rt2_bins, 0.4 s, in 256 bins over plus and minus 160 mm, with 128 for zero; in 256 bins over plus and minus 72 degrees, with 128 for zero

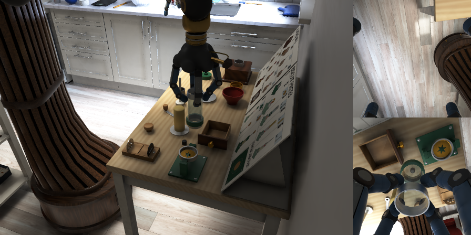R 720 -497 1099, 0 0 -100, -99 -12 0, 44, tips 0 -31 178, 31 0 178, -1 32 178, -32 0 179. L 662 346 1142, 0 0 -100, 35 -94 0, 195, tips 0 110 179, 110 0 179, 0 -110 179, -110 0 179. Base. Camera 719 -1293 1576, -6 82 -57, 100 6 -3

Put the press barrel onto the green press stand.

0 115 71 125 128 128 153 218 128 128 128 128 128 128 128 128 128 128 128 128 128 128 128 128 128 128 0 128 128 128 128 128 128 128 128 128 128 128 128 128 128 128
